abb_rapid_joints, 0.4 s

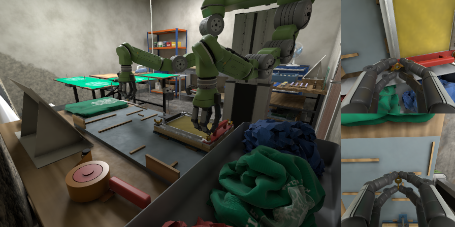R joints 33 14 48 47 127 139 -87, 513 -478 121, 2 -1 -100, -100 -1 -2, 0, tips 18 -6 146, 18 8 146, -18 7 146, -18 -7 146. L joints -12 28 32 47 121 148 123, 589 81 111, -11 0 -99, -98 17 11, 3, tips 18 10 147, 18 -9 147, -18 -10 147, -18 9 147. Torso joints 746. Base. Camera 1073 334 356, -71 -62 -33, -65 76 -1
T_ROB_R: MoveAbsJ [32.9,14.4,48.4,47.2,126.6,139.2,-86.8], vmax, fine, tool0;
T_ROB_R: g_MoveTo 0.0;
T_ROB_R: Set_thumb [18.4,-6.4,145.8];
T_ROB_R: Set_index [18.4,7.7,145.6];
T_ROB_R: Set_middle [-18.4,6.8,146.1];
T_ROB_R: Set_ring [-18.4,-7.3,146.0];
T_ROB_L: MoveAbsJ [-12.3,28.1,31.6,47.0,121.4,147.8,123.0], vmax, fine, tool0;
T_ROB_L: g_MoveTo 3.2;
T_ROB_L: Set_thumb [18.4,9.8,146.9];
T_ROB_L: Set_index [18.4,-9.4,146.5];
T_ROB_L: Set_middle [-18.4,-10.0,146.9];
T_ROB_L: Set_ring [-18.4,9.1,146.8];
Set_torso [745.8];
Set_base [0.0,0.0,0.0];

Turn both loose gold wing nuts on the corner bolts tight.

T_ROB_R: MoveAbsJ [22.6,-10.4,66.4,58.2,117.2,151.2,-87.7], vmax, fine, tool0;
T_ROB_R: Set_thumb [18.4,5.8,139.9];
T_ROB_R: Set_index [18.4,-10.3,136.8];
T_ROB_R: Set_middle [-18.4,-13.0,136.2];
T_ROB_R: Set_ring [-18.4,11.5,136.2];
T_ROB_L: MoveAbsJ [-12.3,28.3,30.5,47.5,122.2,146.7,124.0], vmax, fine, tool0;
T_ROB_L: g_MoveTo 3.6;
T_ROB_L: Set_thumb [18.2,10.4,147.1];
T_ROB_L: Set_index [18.4,-9.5,146.2];
T_ROB_L: Set_middle [-18.4,-10.4,147.1];
T_ROB_L: Set_ring [-18.4,10.0,146.6];
Set_torso [750.3];
Set_base [-0.1,0.0,0.0];
